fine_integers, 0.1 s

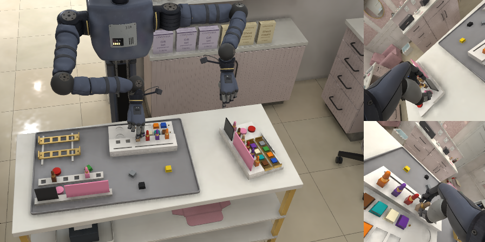R 476 10 79, 11 -11 -99, 99 -5 11, 13, tips 15 32 124, 24 61 125, 6 60 125, -10 43 56, -22 42 51. L 460 390 198, 1 0 -100, -100 10 -1, 21, tips 15 -22 124, 15 -72 125, 6 -43 74, -10 -40 66, -21 -39 60. Base. Camera 1764 -155 1468, -68 19 -71, 22 97 5
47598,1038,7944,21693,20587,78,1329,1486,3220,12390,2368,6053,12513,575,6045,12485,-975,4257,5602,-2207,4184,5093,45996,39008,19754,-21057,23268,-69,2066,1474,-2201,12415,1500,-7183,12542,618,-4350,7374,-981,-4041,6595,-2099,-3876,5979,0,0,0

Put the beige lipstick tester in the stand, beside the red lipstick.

47909,714,7309,22406,21233,108,0,1674,4507,12011,2280,5445,12300,579,5429,12254,-983,4274,5590,-2161,4144,5123,46010,38976,19753,-21056,23269,-64,2103,1494,-2228,12419,1488,-7071,12537,613,-4368,7404,-991,-4010,6529,-2066,-3878,5978,0,1,1
